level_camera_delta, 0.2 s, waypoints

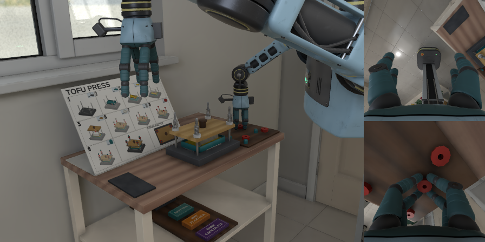R 230 466 1358, 0 100 0, 5 0 100, 6, tips 19 -10 132, 19 12 132, -19 12 131, -19 -11 131. L -89 142 705, 0 100 0, 10 0 99, 112, tips 19 66 131, 19 -66 131, -19 -66 131, -19 66 131. Base. Camera 489, -1 31 95, 100 3 0

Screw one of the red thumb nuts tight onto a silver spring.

R500501500500500500494t500503499i500496498m500496499r500503499 L500500500500500500500 B500500500
